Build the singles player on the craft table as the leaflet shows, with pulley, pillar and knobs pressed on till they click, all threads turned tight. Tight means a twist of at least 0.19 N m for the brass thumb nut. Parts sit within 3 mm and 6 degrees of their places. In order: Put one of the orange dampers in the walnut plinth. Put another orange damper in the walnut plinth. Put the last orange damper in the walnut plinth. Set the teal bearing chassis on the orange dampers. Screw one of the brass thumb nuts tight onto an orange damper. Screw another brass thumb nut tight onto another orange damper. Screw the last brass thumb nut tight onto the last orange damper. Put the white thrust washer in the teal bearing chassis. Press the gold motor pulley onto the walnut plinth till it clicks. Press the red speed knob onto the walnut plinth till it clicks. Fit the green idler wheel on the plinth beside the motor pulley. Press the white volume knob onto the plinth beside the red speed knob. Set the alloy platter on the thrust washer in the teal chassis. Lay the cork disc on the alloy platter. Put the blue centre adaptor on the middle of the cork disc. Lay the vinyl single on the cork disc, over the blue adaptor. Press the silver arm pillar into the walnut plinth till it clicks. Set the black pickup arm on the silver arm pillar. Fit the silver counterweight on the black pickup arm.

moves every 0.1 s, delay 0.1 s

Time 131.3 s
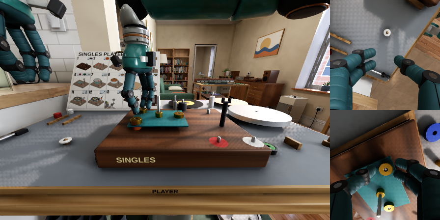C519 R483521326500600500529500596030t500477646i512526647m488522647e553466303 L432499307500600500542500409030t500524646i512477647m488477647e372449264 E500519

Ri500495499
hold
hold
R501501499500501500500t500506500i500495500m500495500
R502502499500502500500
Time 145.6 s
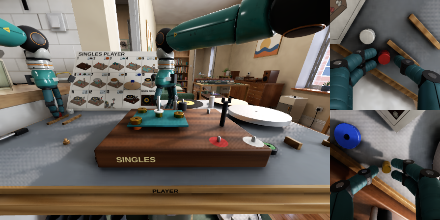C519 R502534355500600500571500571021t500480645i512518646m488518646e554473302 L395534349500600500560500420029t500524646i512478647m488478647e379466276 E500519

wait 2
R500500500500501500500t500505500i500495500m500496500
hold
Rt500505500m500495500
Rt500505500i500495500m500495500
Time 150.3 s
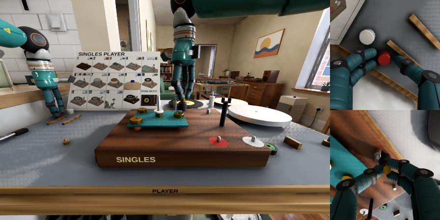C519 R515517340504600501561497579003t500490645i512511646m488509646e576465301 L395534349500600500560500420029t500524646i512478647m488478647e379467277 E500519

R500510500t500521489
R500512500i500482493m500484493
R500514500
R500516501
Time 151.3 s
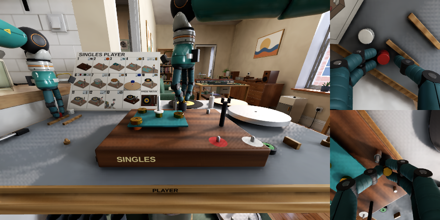C519 R515518340504600502561496579001t500490644i512509646m488509645e576465301 L395534349500600500560500420029t500524646i512478647m488478647e379467277 E500519

R501499501
R500497501
R500497501
hold
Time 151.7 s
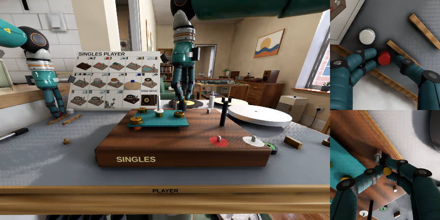C519 R515517339504600501561497579001t500490645i512509646m488509646e576465301 L395534349500600500560500420029t500524646i512478647m488478647e379467277 E500519

hold
Lt500495500i500504500m500504500
L500501500500501500500i500505500m500505500
Lt500494500m500505500
L500501500500499500500t500495500i500505500m500505500
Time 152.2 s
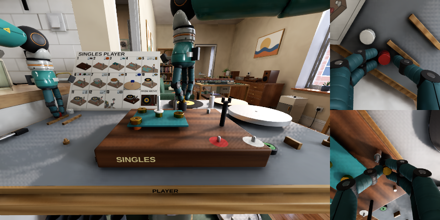C519 R515517340504600501561497579002t500490645i512509646m488509646e576465301 L395534349500600500560500420023t500520646i512480647m488480647e379467276 E500519

Lt500495500i500505500m500505500
Lt500494500i500505500m500505500
Lt500500499i500502500m500500499
Lt500494497i500504498m500504498
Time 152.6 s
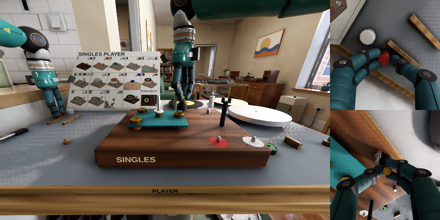C519 R515517340504600501561497579002t500490645i512509646m488509646e576465301 L395534349500600500561500421015t500516646i512485647m488484647e379467276 E500519

Lt500489495i500507497m500509497
Lt500485494i500510496m500512496
Rt500520489i500485492m500486493 L502498499t500490496i500506497m500508497
R500497500t500512493i500492495m500493496 L507491496i500507497
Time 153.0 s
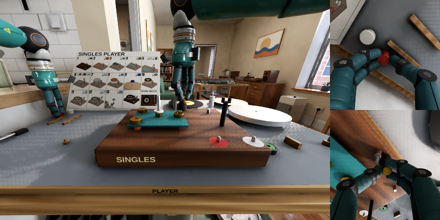C519 R515517340504600501561497579002t500490645i512509646m488509646e576465301 L395534349500600500561500421012t500515645i512486646m488485647e379467276 E500519

Rt500499499i500503499m500503500 L515486493m500508497
R500496500t500491501i500509501m500509501 L529486487t500490496
R500495500t500491501i500510501m500510501 L540489482m500509497
R500495500t500491501i500509501m500509501 L546490479
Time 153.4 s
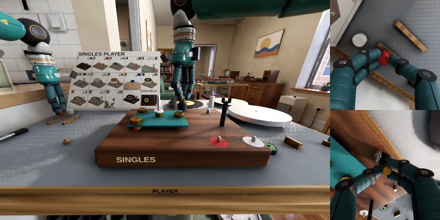C519 R515517340504600501561497579008t500487645i512512646m488512646e576465301 L402529346500600500561500421012t500515645i512486646m488485646e378464275 E500519

R502496499t500497500i500503500m500504500 L547491478t500489495i500508497m500510496
R506493497m500501500 L548491478t500488495i500509497
R514491493m500499500 L547491479m500511496
R528489486t500501500 L547491479
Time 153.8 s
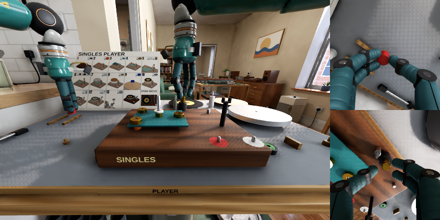C519 R517513339504600501561497579022t500480645i512519647m488520647e579463300 L425525336500600501561501421012t500514645i512486646m488485646e380463277 E500519

R539490480 L548491478e513496513
R545490477499500501500 L548490478499500500500t500487495i500510497e517495516
R546490476 L547490479
R546491476499500501500 L547492479
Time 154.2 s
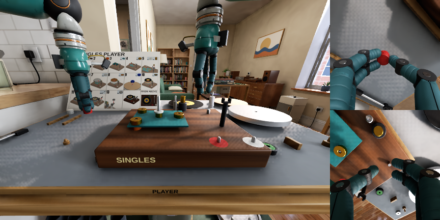C519 R533509330503600501561497579021t500480645i512519647m488519647e598461291 L445521326500600500561501421012t500514645i512486646m488485646e386462283 E500519

R545491477 L547491479
R546490477 L547490479
R546490477499500501500 L547490479
R546491476 L547491478
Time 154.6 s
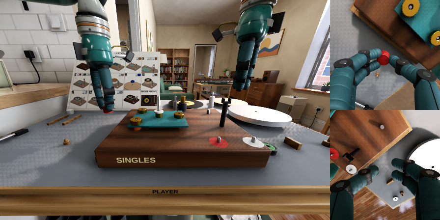C519 R551505321502600501561498579021t500480645i512519647m488519647e611458281 L464518318500600500561500421012t500514645i512486646m488485646e395462290 E500519

R543491477 L547491479e538495519
R539492480 L547491479e539492517
R533493484499500501500 L547491479
R525494487 L547491479
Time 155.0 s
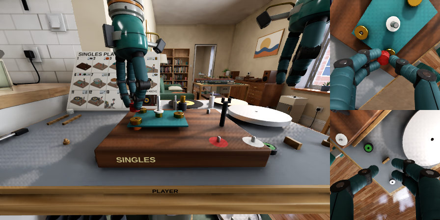C519 R569501311501600501561499579021t500480645i512519647m488519647e625453264 L484513309500600500561500421012t500514645i512486646m488485646e410459298 E500519

R517496491 L547492479
R509499496 L547493479
L546495480
L541500482
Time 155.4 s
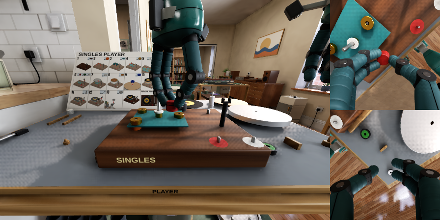C519 R577499306500600500561500579021t500480645i512519647m488519647e629450255 L507510299500600500561500421012t500514645i512486646m488485646e435457303 E500519

L533505485
L522511490
L512513495
L504509498
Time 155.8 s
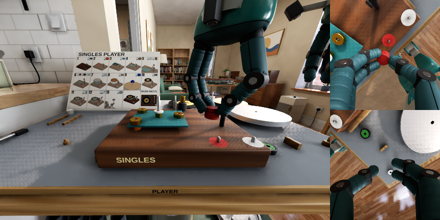C519 R577499306500600500561500579021t500480645i512519647m488519647e629450255 L520513293500600500561500421012t500514645i512486646m488485646e446459303 E500519

hold
hold
hold
L506507502501501502500
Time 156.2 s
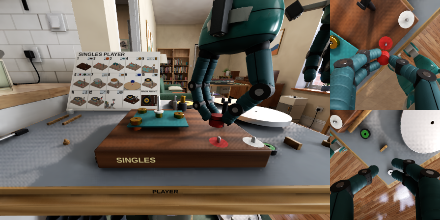C519 R577499306500600500561500579021t500480645i512519647m488519647e629450255 L520514293500600500561500421012t500514645i512486646m488485646e446459303 E500519

L511514504501501504500
L509515502501500504500
L504513501
L501511500501500501500
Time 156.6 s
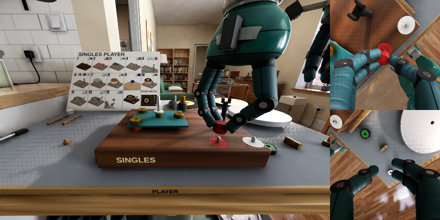C519 R577499306500600500561500579021t500480645i512519647m488519647e629450255 L523519294496600501560503420012t500514645i512486646m488485646e451461302 E500519

L500509500
hold
hold
hold
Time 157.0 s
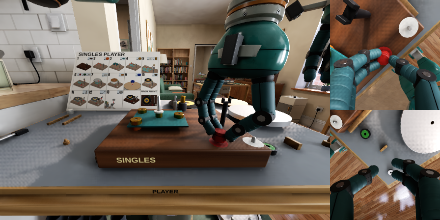C519 R577499306500600500561500579021t500480645i512519647m488519647e629450255 L524522294495600502560505420012t500514645i512486646m488485646e453463302 E500519

L500503500t500483492i500514494m500515494
L500506500t500471483i500524488m500525488
L500507500t500461472i500533481m500534481
L500507500t500461472i500532481
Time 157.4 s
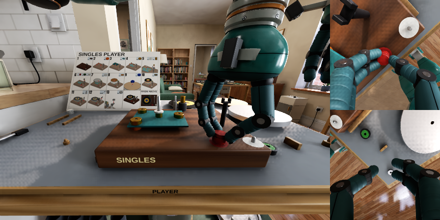C519 R577499306500600500561500579021t500480645i512519647m488519647e629450255 L524523294495600502560505420011t500514645i512487646m488485646e453463302 E500519

R500500500 L499509500i500532481
L499511500m500534481
L499513501t500463474
L499515501t500462472i500531482
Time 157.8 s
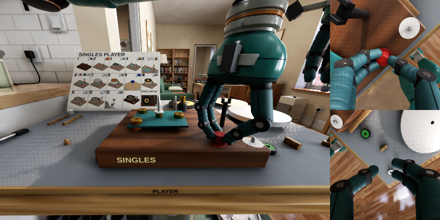C519 R577499306500600500561500579021t500480645i512519647m488519647e629450255 L524524294495600503560505420009t500512644i512487645m488485646e453464302 E500519

L499515501
hold
hold
L499508501
L499503501
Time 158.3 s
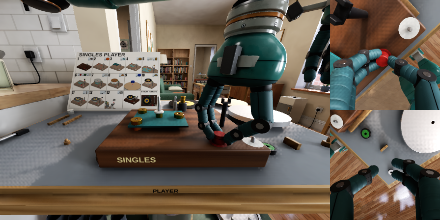C519 R577500306500600500561500579021t500480645i512519647m488519647e629451255 L524525294495600503560505420009t500511643i512487645m488485646e453464302 E500519

L499500501
L499497501
L499497501
hold
hold
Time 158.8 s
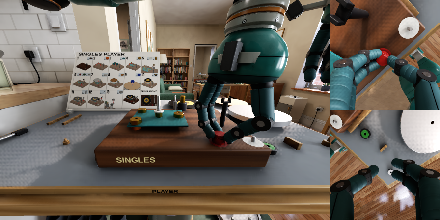C519 R577499306500600500561500579021t500480645i512519647m488519647e629450255 L524524293495600502560505420009t500512643i512487645m488485646e453464302 E500519

hold
Rt500496500i500503500m500504500 L499497501t500470482i500525488m500527487
Rt500492500i500507500m500508500 Lt500489495i500509497m500510497
L499496501t500501500i500499500m500499500
L499496501t500502500i500498500m500498500
L500495501t500502499i500497499m500497499
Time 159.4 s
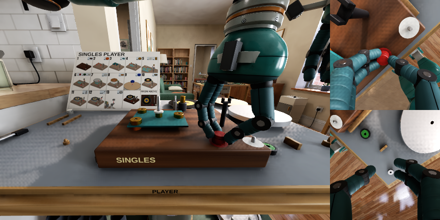C519 R577499306500600500561500579033t500474646i512524647m488525647e629450255 L524524294495600502560505420012t500514644i512486646m488484647e452463302 E500519

R499500500 L500492500t500502499i500497499m500496499
R496502499 L500487500i500497500m500497500
R491505498500499500500 L499481500t500503501i500497501
R483518497500497500500 L493470503500499500500t500504501i500497501m500498500
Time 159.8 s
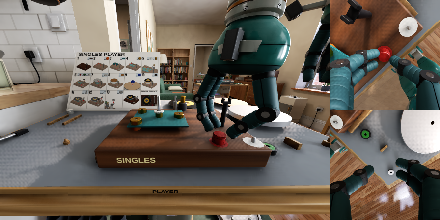C519 R576500306500600500561500579036t500473645i512526647m488527647e629451255 L524520294495600502560505420018t500517643i512482645m488480646e452461302 E500519

R476532495500496500500e495511515 L485462508500498500500t500504502
R473539494500495500500e494515517 L473467515500494500500t500503501m500499500
R473539495500495500500e492516519 L462479521500490500500t500502501
R476537495500495500500e492519518 L455494525499487500500i500499500
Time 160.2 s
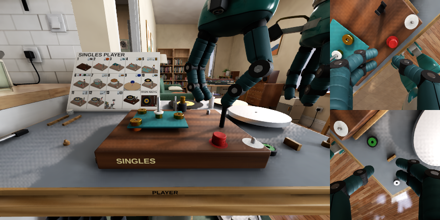C519 R567511305500600500556500583036t500473645i512526647m488527647e627455261 L517506297495600502564505423025t500521645i512480646m488479646e446454302 E500519

R479529497501496501500 L454502527499487499500t500501500
R484524497500497501500 L454508526499487499500t500501500
R489517497500498500500 L454509526500487500500
R494509498 L454510525500487500500e459502490
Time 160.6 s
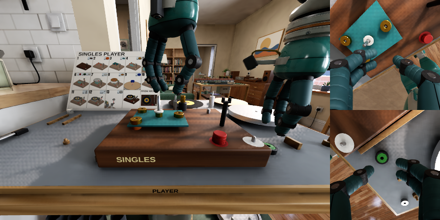C519 R558525303500600500551500586036t500473645i512526647m488527647e623462268 L498505308497600500577503437026t500522645i512479646m488478646e426455301 E500519

L454510526500488500500
L455509526500488500500
L455509526500487500500
L454509526501487500500
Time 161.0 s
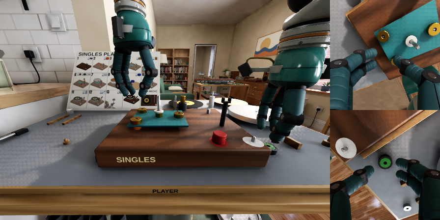C519 R556527303500600500551500586036t500473645i512526647m488527647e622464269 L478510320497600499588503452027t500522645i512479646m488478646e409457297 E500519

L454509526501487500500
L454510526500487499500
L454509526500487499500
L454509526501488500500
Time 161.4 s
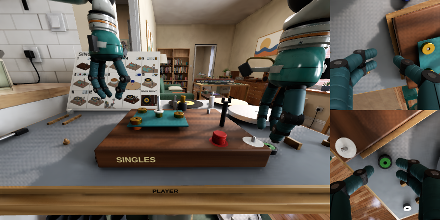C519 R557527303500600500551500586036t500473645i512526647m488527647e623464269 L457514331498600499596502471027t500522645i512479646m488478646e396459291 E500519

L454509526501488500500
L455509526500487500500
L455510526500487500500
L454510526501487500500
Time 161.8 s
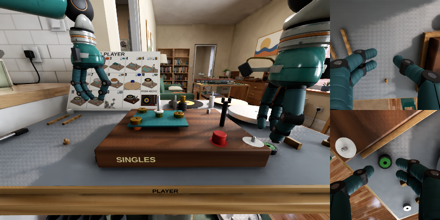C519 R557527303500600500551500586036t500473645i512526647m488527647e623464269 L437518342499600499599501489027t500522645i512479646m488478646e390461286 E500519

L454509525501487500500
L455508526501488499500
L456509526501488500500
L459509523501489500500
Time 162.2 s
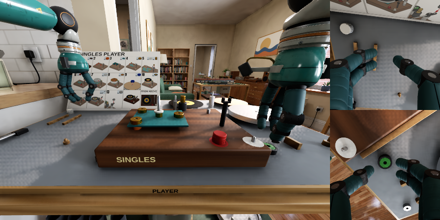C519 R557527303500600500551500586036t500473645i512526647m488527647e623464269 L417521353500600499600500508027t500522645i512479646m488478646e388463285 E500519

L465507520501490500500
L472505516501492500500
L481504511501495501500
L490502506500497501500
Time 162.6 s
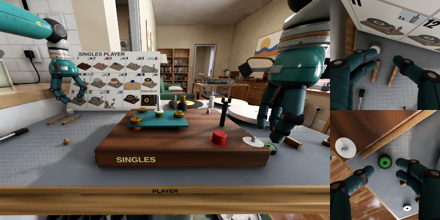C519 R557527303500600500551500586036t500473645i512526647m488527647e623464269 L401525362501600500597500524027t500522645i512479646m488478646e393466288 E500519

L497501502500499500500
hold
L500500500
hold
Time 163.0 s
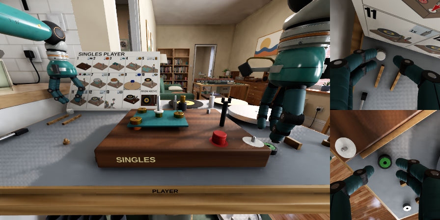C519 R557527303500600500551500586036t500473645i512526647m488527647e623464269 L399525363500600500597500525027t500522645i512479646m488478646e393466289 E500519

R500502500 L500501499
R501509499 L499507495
R501516498 L497513491
R501517498 L497515492
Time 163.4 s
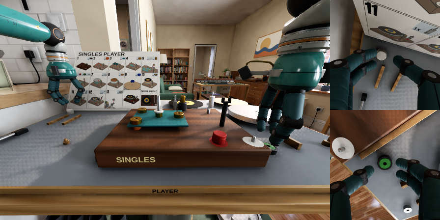C519 R557530302500600500551500586036t500473645i512526647m488527647e623465269 L399527362500600500597500526027t500522645i512479646m488478646e392466288 E500519

R500515500 L498515496
R500512500 L500512499
R500509500 L500510500
R500505500 L500506500
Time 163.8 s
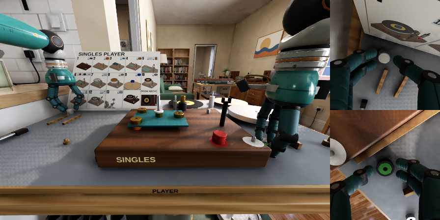C519 R557536302500600500551500586036t500473645i512526647m488527647e623468269 L398533360500600500597500525027t500522645i512479646m488478646e390469286 E500519

L500502500
hold
hold
R500501500 L500500500500501500500t500495500i500504500m500504500
R500502500i500501500
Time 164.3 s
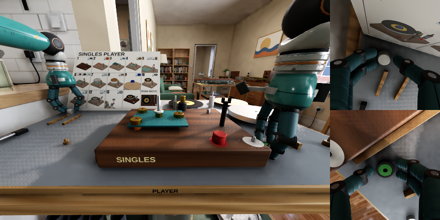C519 R557536302501600500551499586036t500473645i512526647m488526647e623469269 L398534360500600500597500525025t500522645i512479646m488479646e390470286 E500519

Lt500495500m500504500
L500500500500499500500t500495500i500504500m500504500
Lt500495500i500504500m500504500
Lt500498500i500504500m500504500
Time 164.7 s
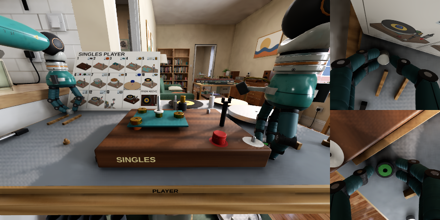C519 R557536302501600501551499586036t500473645i512526647m488526647e623469269 L398534360500600500597500525016t500516646i512483646m488483646e390470286 E500519

Ri500502500 Lt500498499i500501500m500501500
Lt500493497i500504498m500505498
Rt500504500i500496500m500496500 Lt500487495i500508497m500509497
Rt500505500m500495500 Lt500486494i500510496m500510496
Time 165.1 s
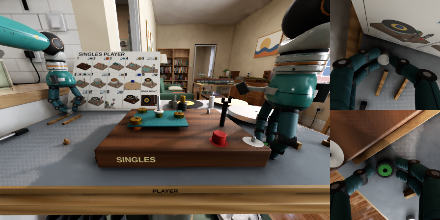C519 R557536302501600501551499586036t500473645i512526647m488526646e623469269 L398534360500600500597500526013t500515645i512485646m488484647e390470286 E500519

R500501500499501501500t500505500i500495500 Lt500486494m500511496
Rt500505500i500495500m500495500
Rt500505500i500495500m500495500
Rt500502500i500495500m500494500 Li500510497
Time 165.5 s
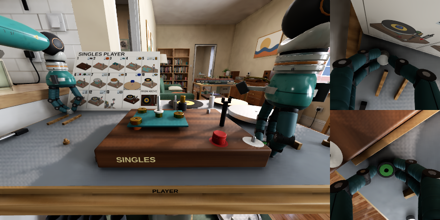C519 R557536303500600500551500586027t500479646i512522647m488525647e623468269 L398534360500600500597500526012t500514645i512485646m488484646e390470286 E500519

Rt500499500i500500499
R499500499i500500499m500493499
R499491498
R500478499500500500500t500502499m500498499
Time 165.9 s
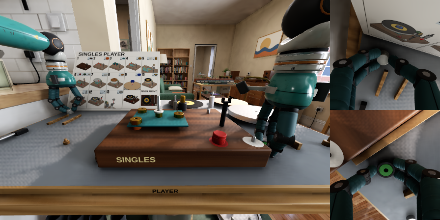C519 R557535302500600500551500586027t500477646i512521646m488521647e623468269 L398534360500600500597500525012t500514645i512485646m488484646e390469286 E500519

R500465501t500507498i500497499m500497499
R497458503t500511496i500494498m500494498
R490456508500499500500t500512496i500492498m500491497
R482459514500497499500t500509497i500493498m500492497e483485520
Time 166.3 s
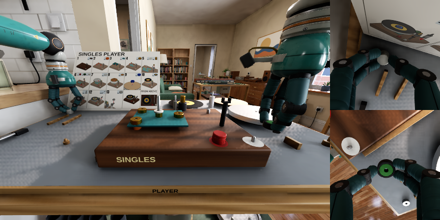C519 R555518304500600501551500586024t500480645i512521646m488521647e621461271 L398534360500600500597500525012t500514645i512485646m488484646e390470286 E500519

R474466521500495499500t500507498i500494499m500493498
R468474526500494500500i500495499
R463482529500493500500
R461486531500493500500
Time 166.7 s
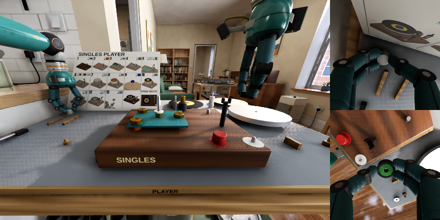C519 R544507313500600500545500589024t500479645i512520646m488521647e613459280 L398534360500600500597500526012t500514645i512485646m488484646e390470286 E500519

R461489531500493500500
R461491531500493500500
R461493530501493500500t500508497i500494498
R462495529501494500500
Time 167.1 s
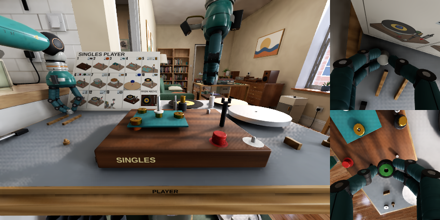C519 R525502328500600499534501594024t500479645i512520646m488521647e589458296 L398534360500600500597500526012t500514645i512485646m488484646e390470286 E500519

R466499527501495500500t500509497i500493498m500493498
R472505523501495500500t500510497m500492498
R481510516501496501500i500492498m500491498
R489512508t500509497i500493498m500492498 Lt500488495i500510496m500512495
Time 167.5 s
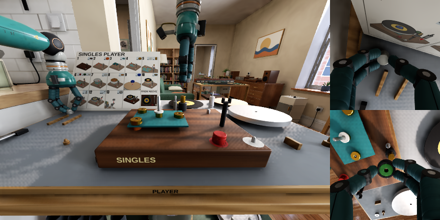C519 R513504338500600500527500596024t500480645i512520646m488521647e575459300 L398534360500600500597500525012t500514645i512485646m488484646e390470286 E500519

R496509503t500507498i500494498m500493498
Rm500494498
R500501500
R500500500i500495499
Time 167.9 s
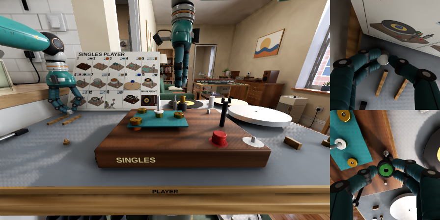C519 R512506339500600500527500596024t500479645i512520646m488521647e574460301 L398534360500600500597500525012t500514645i512485646m488485646e390470286 E500519

R499501500
R495507502
R491514504
R492516503
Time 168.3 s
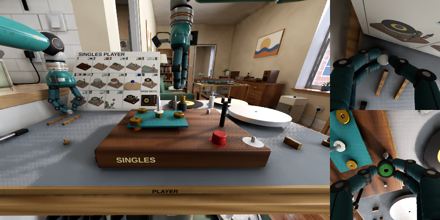C519 R510509340500600500527500596024t500479645i512520646m488521647e572462301 L398534360500600500597500526012t500514645i512485646m488485646e390470286 E500519

R496514501
R499511500
R500508500
R500504500
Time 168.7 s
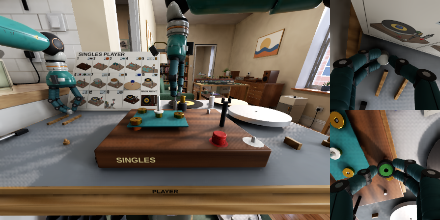C519 R509514340500600500527500596024t500479645i512520646m488521647e571464301 L398534360500600500597500525012t500514645i512485646m488485646e390470286 E500519

hold
hold
R500504500
R500508500
R500509500
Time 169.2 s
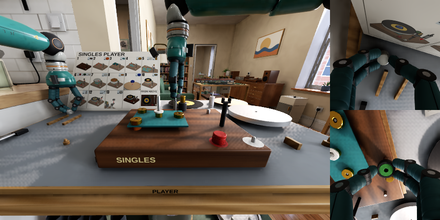C519 R509516340500600500527500596024t500479645i512520646m488521647e572465301 L398534360500600500597500526012t500514645i512485646m488485646e390470286 E500519

R500507500
R500504500
hold
Rt500508498i500493498m500493498
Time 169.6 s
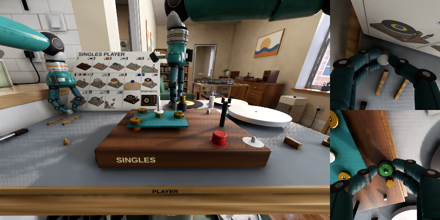C519 R509518340500600500527500596024t500479645i512520646m488521647e572466301 L398534360500600500597500525012t500514645i512485646m488485646e390470286 E500519

hold
Rt500506498i500495498m500495498 L500498500
Rt500502500i500499500m500498500 L501488500
R500500500t500499500i500501500m500501500 L505477498
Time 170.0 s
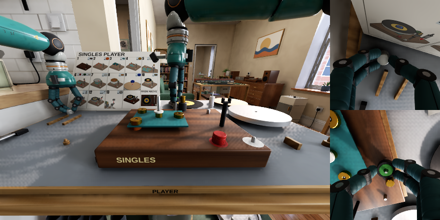C519 R509518340500600500527500596024t500479646i512520646m488521646e572466301 L398534360500600500597500525012t500514645i512485646m488485646e390469286 E500519

R500499500t500498500i500503500m500502500 L516471492e493482494
R500499500t500497500i500504500m500504500 L528471486
R500497500t500496500i500505500m500504500 L538476482
R500494500t500496500 L543483479
